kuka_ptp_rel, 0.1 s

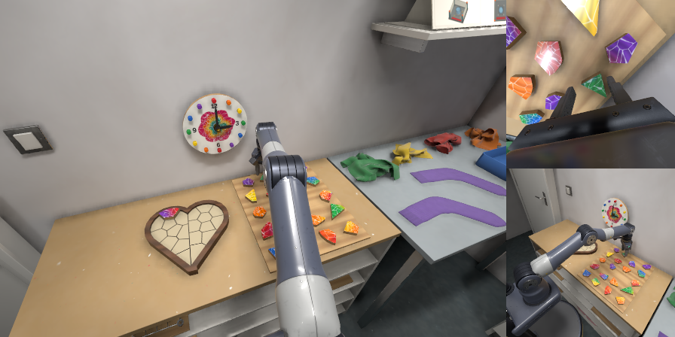R joints 15 75 21 -2 80 -155, 727 -186 59, 6 -5 -100, 64 77 -1, 62. Torso joints 472. Base. Camera 23 124 710, 73 -26 -63, -34 -94 0

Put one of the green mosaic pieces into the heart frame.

PTP_REL {A1 0.00, A2 0.13, A3 0.14, A4 0.00, A5 -0.27, A6 0.02}
GRIP(62.2)
